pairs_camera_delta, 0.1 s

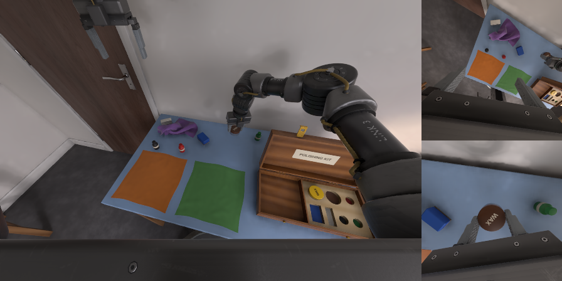R 133 -62 762, -2 51 86, 99 -10 8, 56. L -266 -265 430, 0 62 78, 100 0 0, 110. Base. Head 0 52. Camera 642, 0 -62 -78

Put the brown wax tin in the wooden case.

R: position x=-18 y=+24 z=-36 rotation rx=-1.6 ry=-2.9 rz=-4.1 grip=-5 | L: position x=+0 y=+0 z=+0 | base forward=+0 left=+0 turn_left=+0.0 | head pan=+0.1 tilt=+0.0
